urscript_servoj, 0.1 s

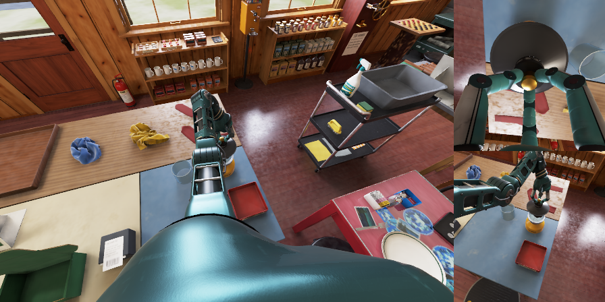R joints 9 52 52 -41 -107 -93, 604 -157 1078, 0 0 -100, 32 95 0, 20, tips 0 -19 152, 16 9 152, -16 9 151. Torso joints 825. Camera 100 -22 1710, 55 -18 -81, -31 -95 0
servoj([0.1641, 0.9150, 0.9034, -0.7222, -1.8613, -1.6145])
rq_move(220)
set_thumb([0.000, -0.019, 0.152])
set_index([0.016, 0.009, 0.152])
set_middle([-0.016, 0.009, 0.151])
set_torso([0.825])

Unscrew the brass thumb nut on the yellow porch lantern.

servoj([0.1694, 0.7845, 1.1724, -0.6564, -1.6686, -2.0663])
rq_move(246)
set_thumb([0.000, -0.009, 0.147])
set_index([0.001, 0.001, 0.143])
set_middle([-0.004, 0.002, 0.145])
